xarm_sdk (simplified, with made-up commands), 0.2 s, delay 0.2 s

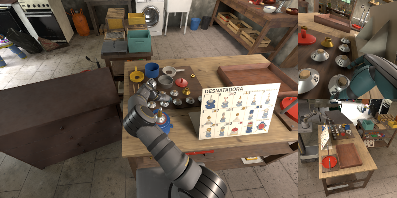R 593 -15 56, 41 -15 -90, -31 -95 2, 49, tips 13 -3 104, 12 82 105, 5 36 62. Base. Head -6 49. Camera 18 152 742, 66 -7 -75, -10 -99 0
arm.set_servo_cartesian([593.5, -15.0, 56.0, 178.7, -25.9, -17.7])
arm.set_gripper_position(520)
arm.move_thumb(12.9, -2.9, 104.4)
arm.move_index(12.4, 81.6, 105.2)
arm.move_middle(5.3, 36.5, 62.1)
base.move(0.0, 0.0, 0.0)
head.move(-5.8, 48.8)

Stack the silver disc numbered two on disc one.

arm.set_servo_cartesian([593.4, -15.3, 34.3, 178.7, -25.9, -17.8])
arm.set_gripper_position(518)
arm.move_thumb(12.8, -2.8, 104.4)
arm.move_index(12.6, 81.1, 105.1)
arm.move_middle(5.4, 36.5, 62.2)
